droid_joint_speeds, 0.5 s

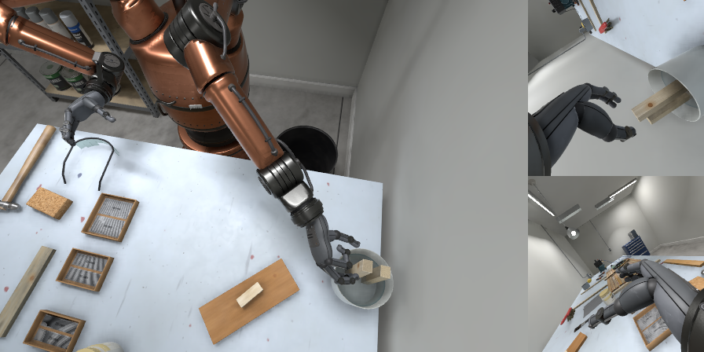R joints 28 59 33 141 -18 -94 33, 478 -39 260, 67 74 -1, 74 -66 12, 81, tips 13 -10 103, 18 89 104, 3 90 105, -11 90 102. L joints -2 70 -63 67 39 -13 -68, 637 583 204, 2 92 -39, -100 2 0, 49, tips 13 -9 105, 20 -70 105, 6 -70 105, -8 -34 55. Torso joints 154. Camera 755 460 749, -43 -14 -89, -22 97 -5

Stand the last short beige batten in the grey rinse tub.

[0.00, 0.00, 0.00, 0.00, 0.00, 0.00, 0.00, 0.00, 0.000, 0.000, 0.000, 0.000, 0.000, 0.000, 0.000, 0.000, 0.000, 0.000, 0.000, 0.000, -0.24, -0.11, -0.13, 0.19, 0.04, 0.06, -0.02, 0.38, 0.000, 0.000, 0.000, 0.000, 0.000, 0.000, 0.000, 0.000, 0.000, 0.000, 0.000, 0.000, 0.000]
